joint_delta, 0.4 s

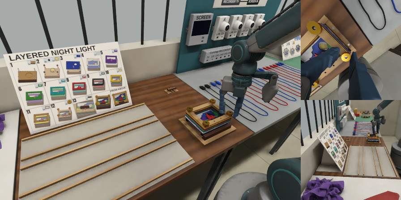R joints 6 2 132 -8 52 -139, 356 -60 83, -10 -10 -99, -65 -75 14, 33. Torso joints 30. Base. Camera -65 399 503, 78 -21 -59, -22 -97 5

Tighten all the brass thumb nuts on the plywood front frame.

R484487517470460223467 B500500500
